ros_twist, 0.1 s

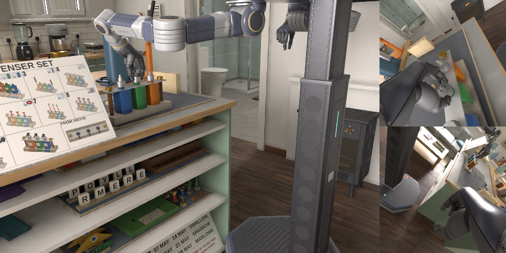R 270 -438 1094, 0 0 -100, -4 100 0, 18, tips 15 24 124, 15 70 126, 7 43 74, -10 40 66, -21 39 59. L 452 407 1041, 0 -1 -100, -30 95 -1, 25, tips 15 -27 124, 24 -67 125, 6 -67 125, -10 -43 56, -22 -42 51. Base. Camera -574 1143 1247, 67 -67 -32, -71 -70 -3

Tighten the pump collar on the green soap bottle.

right_twist: {linear: {x: 0.000, y: 0.000, z: 0.000}, angular: {x: 0.00, y: 0.00, z: 0.00}}
right_gripper: {position: 0.018}
right_thumb: {thumb_x: 0.000, thumb_y: 0.000, thumb_z: 0.000}
right_index: {index_x: 0.000, index_y: 0.000, index_z: 0.000}
right_middle: {middle_x: 0.000, middle_y: 0.000, middle_z: 0.000}
right_ring: {ring_x: 0.000, ring_y: 0.000, ring_z: 0.000}
right_little: {little_x: 0.000, little_y: 0.000, little_z: 0.000}
left_twist: {linear: {x: 0.000, y: 0.000, z: 0.000}, angular: {x: 0.01, y: 0.03, z: -1.25}}
left_gripper: {position: 0.010}
left_thumb: {thumb_x: 0.000, thumb_y: 0.000, thumb_z: 0.000}
left_index: {index_x: 0.000, index_y: 0.000, index_z: 0.000}
left_middle: {middle_x: 0.000, middle_y: 0.000, middle_z: 0.000}
left_ring: {ring_x: 0.000, ring_y: 0.000, ring_z: 0.000}
left_little: {little_x: 0.000, little_y: 0.000, little_z: 0.000}
cmd_vel: {linear: {x: 0.000, y: 0.000}, angular: {z: 0.00}}
